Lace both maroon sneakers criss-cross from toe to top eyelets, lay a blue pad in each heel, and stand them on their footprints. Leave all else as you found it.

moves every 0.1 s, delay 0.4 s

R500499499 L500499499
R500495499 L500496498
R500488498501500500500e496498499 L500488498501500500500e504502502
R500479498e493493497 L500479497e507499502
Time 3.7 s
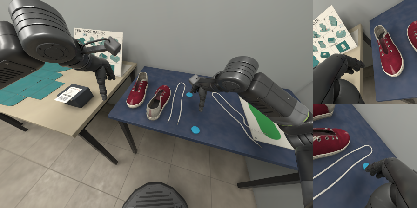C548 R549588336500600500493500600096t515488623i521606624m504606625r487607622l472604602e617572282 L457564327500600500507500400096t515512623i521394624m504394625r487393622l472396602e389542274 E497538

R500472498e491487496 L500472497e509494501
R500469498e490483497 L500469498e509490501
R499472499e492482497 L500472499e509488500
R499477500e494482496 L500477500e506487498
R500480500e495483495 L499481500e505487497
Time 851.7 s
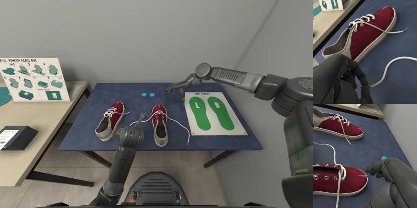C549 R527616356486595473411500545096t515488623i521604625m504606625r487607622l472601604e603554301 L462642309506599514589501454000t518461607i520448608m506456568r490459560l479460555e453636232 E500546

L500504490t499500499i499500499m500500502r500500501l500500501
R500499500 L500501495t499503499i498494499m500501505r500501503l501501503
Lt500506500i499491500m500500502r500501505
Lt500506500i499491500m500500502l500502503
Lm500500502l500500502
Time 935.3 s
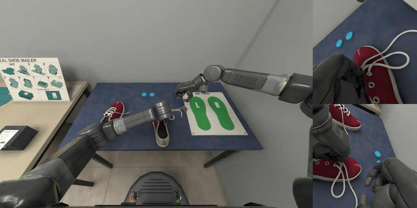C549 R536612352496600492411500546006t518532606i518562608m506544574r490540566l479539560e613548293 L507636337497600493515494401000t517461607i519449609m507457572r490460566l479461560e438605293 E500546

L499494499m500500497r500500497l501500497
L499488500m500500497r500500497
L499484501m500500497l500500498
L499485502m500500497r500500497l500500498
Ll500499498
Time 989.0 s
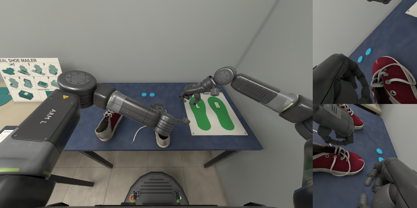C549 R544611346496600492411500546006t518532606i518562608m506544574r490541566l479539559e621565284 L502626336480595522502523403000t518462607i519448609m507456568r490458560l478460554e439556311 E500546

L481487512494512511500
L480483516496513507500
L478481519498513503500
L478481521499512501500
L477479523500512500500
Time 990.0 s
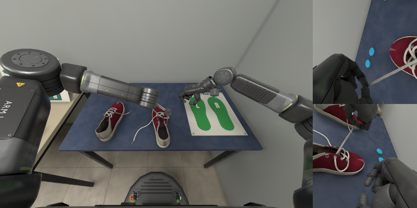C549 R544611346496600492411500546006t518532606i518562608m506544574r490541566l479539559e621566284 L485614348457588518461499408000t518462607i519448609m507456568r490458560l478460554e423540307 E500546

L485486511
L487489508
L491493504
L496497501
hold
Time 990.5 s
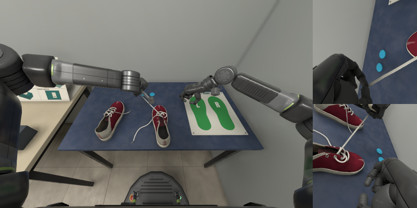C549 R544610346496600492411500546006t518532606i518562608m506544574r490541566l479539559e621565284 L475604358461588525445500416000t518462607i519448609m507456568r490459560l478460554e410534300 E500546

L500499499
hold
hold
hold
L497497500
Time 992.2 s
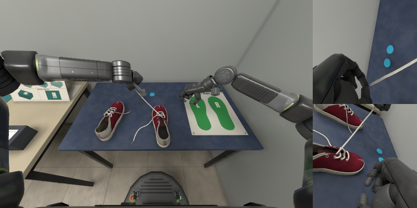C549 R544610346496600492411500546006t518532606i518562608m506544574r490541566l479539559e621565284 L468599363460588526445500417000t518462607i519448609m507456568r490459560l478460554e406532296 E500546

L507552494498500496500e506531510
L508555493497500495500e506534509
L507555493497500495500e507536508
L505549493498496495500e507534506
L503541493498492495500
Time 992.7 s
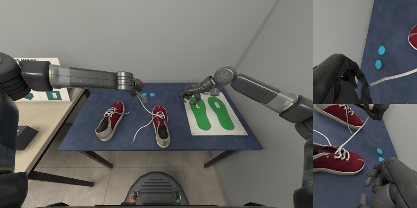C549 R544611346496600492411500546006t518532606i518562608m506544574r490541566l479539559e621566284 L470612362464590524445500417000t518462607i519448609m507456568r490459560l478460554e407538299 E500546

L498526494498486496500
L495514494499482497500
L494507494499480497500
L493505494499480497500
L493504494500480497500e507506503
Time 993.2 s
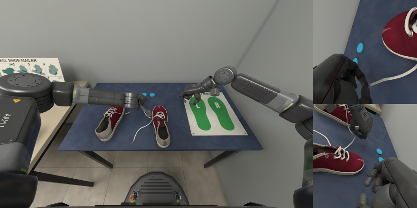C549 R544611346496600492411500546006t518532606i518562608m506544574r490541566l479539559e621565284 L473637359470594517451500413000t518462607i519448609m507456568r490459560l478460554e410554302 E500546

L494504494500479498500
L495504494500479498500
L496504493499480497500
L495504492500480497500
L496504493500480498500
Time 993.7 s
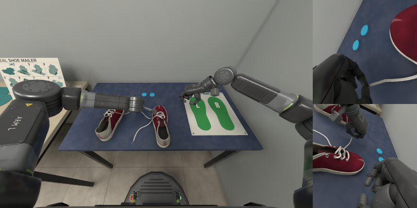C549 R544611346496600492411500546006t518532606i518562608m506544574r490541566l479539559e621565284 L470641355471596505484501401000t518462607i519448609m507456568r490459560l478460554e412560303 E500546

L497504493500480498500e510508503
L498504493501479497500e510507503
L497504493501479497500
L498504493501480498500
L498504493501480498500
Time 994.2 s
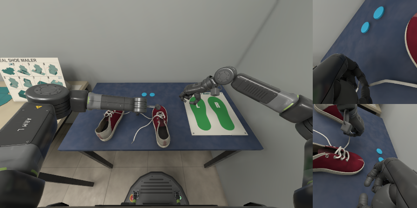C549 R544611346496600492411500546006t518532606i518562608m506544574r490541566l479539559e621565284 L469644352475597495519500402000t518462607i519448609m507456568r490459560l478460554e416565304 E500546

L500503494502480498500
L500504493501480498500
L500504494502480498500
L500505493502480497500e509508500
L501504494503480497500
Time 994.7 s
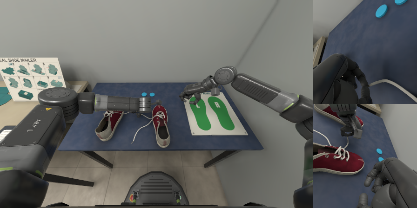C549 R544610346496600492411500546006t518532606i518562608m506544574r490541566l479539559e621565284 L468646349482598489552500415000t518462607i519448609m507456568r490459560l478460554e420569305 E500546

L501504494503479498500
L501505494503480498500
L502504495505485496500
L502504495507490495500
L502504490506495496500
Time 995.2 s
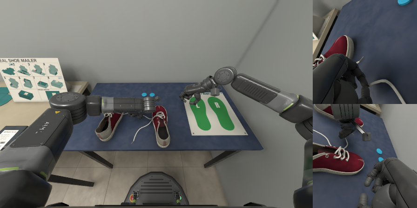C549 R544611346496600492411500546006t518532606i518562608m506544574r490541566l479539559e621565284 L469649346491599488578500438000t518462607i519448609m507456568r490459560l478460554e425574306 E500546

L501505486t500497498
L500502489t500499498i500500498m500501502r500500501l501500502
L500501495t500503499i499494499m500501505r500500503l500500503
Lt500505500i499490500m500500502r500500504l500500503
Lt500506500i499491500m500500502
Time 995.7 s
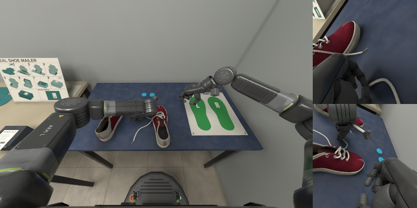C549 R544611346496600492411500546006t518532606i518562608m506544574r490541566l479539559e621565284 L471651343498600496589500455000t518462607i519449609m507456568r490459560l478460554e426579304 E500546

Lm500500502r500500502l500500502
Lm500500504r500500502
hold
Lr500501501l501501501
hold
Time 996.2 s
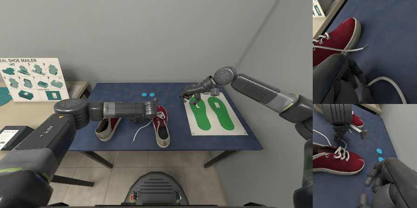C549 R544611346496600492411500546006t518532606i518562608m506544574r490541566l479539559e621565284 L471652341498600496589500455004t517467606i518439608m507456571r490459564l478460558e425581304 E500546

hold
L499486499500504500500e496490503
L499474499500507500500e491482503
L499471499501513500500e487479502
L499476499501517500500
L499481499500520500500
L499482500500521499500
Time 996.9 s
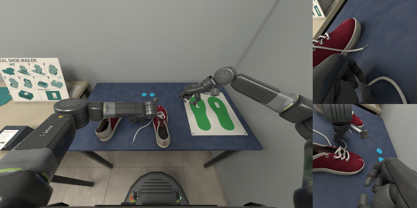C549 R544611346496600492411500546006t518532606i518562608m506544574r490541566l479539559e621565284 L471651341498600496588500453006t517468606i518438608m507456575r490460566l479461560e424579304 E500546

L499485500500521499500
L499487501500521499500
L500489501500520499500
L500490501500520498500e482487494
L500491501500520498500e483487494
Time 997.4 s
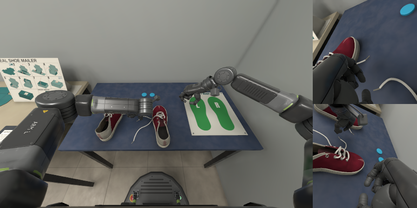C549 R544611346496600492411500546006t518532606i518562608m506544574r490541566l479539559e621565284 L471639341497600497571500430006t517468606i518438608m507456575r490460566l479461560e417570304 E500546

L500491501500521498500e482488492
L500492501499521498500
L499491501500520498500
L499492501500520498500
L500492502500521498500
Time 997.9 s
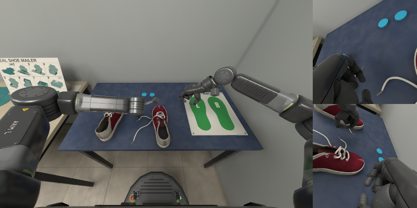C549 R544611346496600492411500546006t518532606i518562608m506544574r490541566l479539559e621565284 L471634342499600498542499409006t517468606i518438608m507456575r490460566l479461560e408564301 E500546

L500492502500521498500
L500492502500520498500e486490491
L500491501500520498500
L500491501500520498500
L500492501499520498500
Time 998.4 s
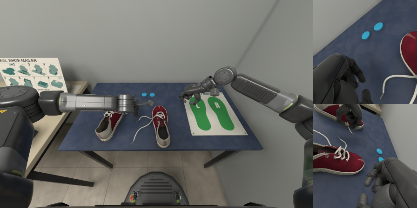C549 R544611346496600492411500546006t518532606i518562608m506544574r490541566l479539559e621566284 L472630343500600497507497400006t517468606i518438608m507456575r490460566l479461560e400560296 E500546

L500492502499520498500
L500492502500521498500
L500492502500521498500
L500492502500521498500e497489497
L500492501500521498500
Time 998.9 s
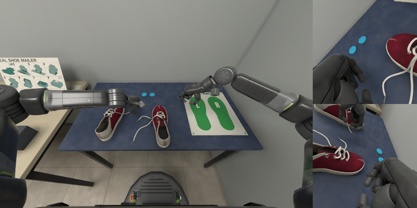C549 R544611346496600492411500546006t518532606i518562608m506544574r490541566l479539559e621565284 L472627344502600496472497404006t517468606i518438608m507456575r490460566l479461560e394556291 E500546

L500491501500521498500
L500492501500521499500
L500492502500520499500
L500493501500519499500
L500494500500516499500
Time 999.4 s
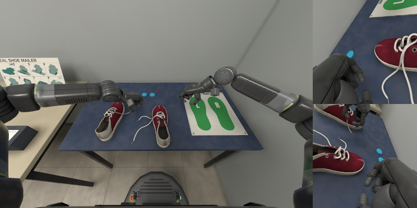C549 R544611346496600492411500546006t518532606i518562608m506544574r490541566l479539559e621565284 L472623345504600495440498420006t517468606i518438608m507456575r490460566l479461560e391551289 E500546

L501495500500512499500
L501496500500509499500
L500497500500506499500
hold
L500499499500501500500
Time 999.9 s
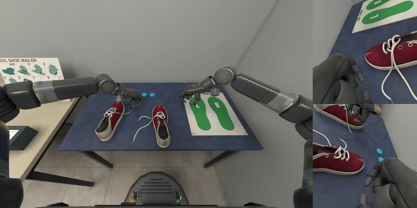C549 R544611346496600492411500546006t518532606i518562608m506544574r490541566l479539559e621565284 L472620347504600493417499444006t517468606i518438608m507456575r490460566l479461560e392552289 E500546

hold
hold
hold
R490501500497500501500 L499500493498504500500
R480503502494500503500 L498501487495509499500
R471505503491499505500 L497502481492513499500
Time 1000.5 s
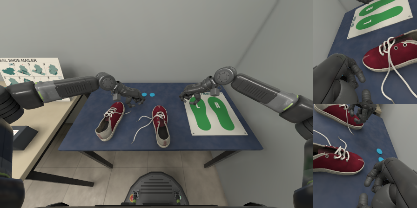C549 R544611346496600492411500546006t518532606i518562608m506544574r490541566l479539559e621565284 L473619347504600493412500452006t517468606i518438608m507456575r490460566l479461560e392554290 E500546

R469506503490499505500 L496503478491516499500e501507501
R472505502491500505500 L497503475491517498500e502507502
R480503501494500503500 L497503475490518498500e504508503
R490501500497500502500 L498502475490518499500
L498503474490518499500
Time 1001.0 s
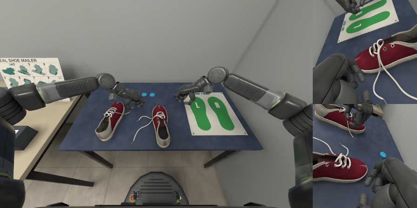C549 R536612347492598483411500545006t518532606i518562608m506544574r490541566l479539559e617567289 L472620341504599485407498464006t517468606i518438608m507456575r490460566l479461560e392556290 E500546

L498506473490518499500
L498509474490517499500
L498518473491517499500
L497529473491515499500e510517505
L498541477494510499500e509520503
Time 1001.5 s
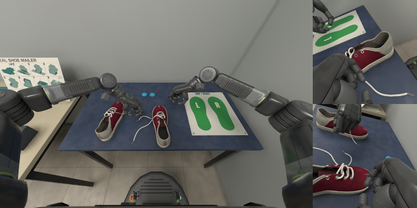C549 R529614347488596475411500545006t518532606i518562608m506544574r490541566l479539559e610570294 L471622328499595468400497494006t517468606i518438608m507456575r490460566l479461560e394560291 E500546

L498547483e507523500
L498543488500501500500e505522498
L498532492e504516498
L499518495
hold
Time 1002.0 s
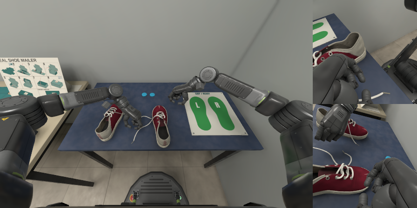C549 R529614347488596475411500545006t518532606i518562608m506544574r490541566l479539559e610570294 L470635316492590457402500518006t517468606i518438608m507456575r490460566l479461560e398567293 E500546

hold
hold
hold
hold
L501498500
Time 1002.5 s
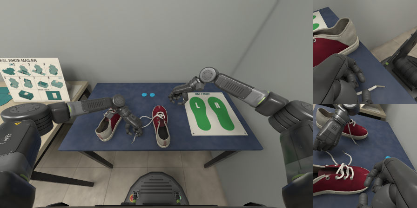C549 R529614347488596475411500545006t518532606i518562608m506544574r490541566l479539559e610570294 L469647313492590457402500519006t517468606i518438608m507456575r490460566l479461560e399575292 E500546

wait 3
L500509499
L500517499
L500518499
L500511500
L500505499
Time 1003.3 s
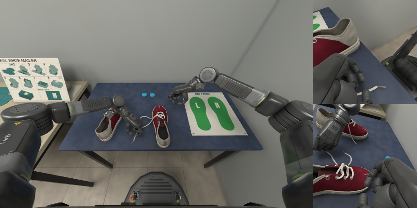C549 R529614347488596475411500545006t518532606i518562608m506544574r490541566l479539559e610570294 L470647313492590457402500518006t517468606i518438608m507456575r490460566l479461560e399574293 E500546

L500501499
hold
Lt500498501i500502501
Lt500496501i500504501
Li500505500
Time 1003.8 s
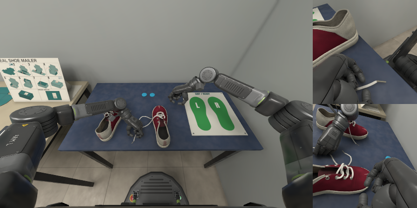C549 R529614347488596475411500545006t518532606i518562608m506544574r490541566l479539559e610570294 L470654313492590457402500518006t518468606i518438607m507456575r490460566l479461560e401578293 E500546

Lt499497500i500505500
Lt499498500i500505500
Lt499498500i500505500
Li501505500
Lt499498500
Lt500497500i501504499
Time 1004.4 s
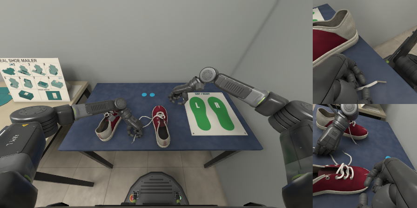C549 R529614347488596475411500545006t518532606i518562608m506544574r490541566l479539559e610570294 L470653314492590457402500518000t518465606i518443608m507456575r490460566l479461560e401578293 E500546

Lt499496500i500504499
hold
Lt499500500i500501499
Lt500497498i501504497m500500498r500500499l500500499
Lt500496498i501505497m500500497r500500497l500500497
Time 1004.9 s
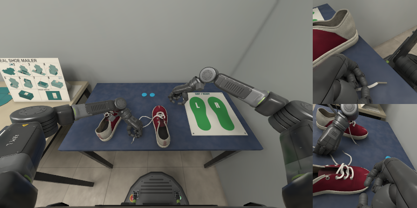C549 R529614347488596475411500545006t518532606i518562608m506544574r490541566l479539559e610570294 L470653313492590457402500518000t518462606i520449608m507456575r490460566l479461560e401578293 E500546

Lm500500497l501500497
Lm500500497r500500497
Lm500500497r500500497l501499497
Lm500500497
Lm500500497r500500497
Lm500500497r500499497l500500498
R500498500 L500494499500499501500m500500497l500499498
R501498501498501501500 L500482499501497501500m500500497
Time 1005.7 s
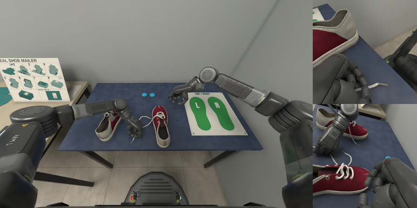C549 R529614347488596475411500545006t518532606i518562608m506544574r490541566l479539559e610570294 L470653314492590457402500518000t518462606i519449608m507456570r490460562l479461556e401578293 E500546

R501497501497501502500 L500474500501493501500i501504497r500499499l500499499
L501476501502487502500t500497499i501503498m499500500l500500501e484483494
L502483501503483503500m499500502r500499501e483483492
L503487501503481503500e484485491
L503489502503480503500m500500502r500500502l500500501
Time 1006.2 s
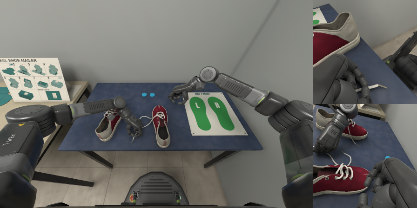C549 R529614348487596474411500546006t518532606i518562608m506544574r490541566l479539559e610570294 L470649313492590457401499516000t518462607i519449608m507456565r490459558l479459553e400577292 E500546

L502491502503480504500
L502491502504480504500
L503490502504480503500
L503490501504480503500
L503491501503481503500
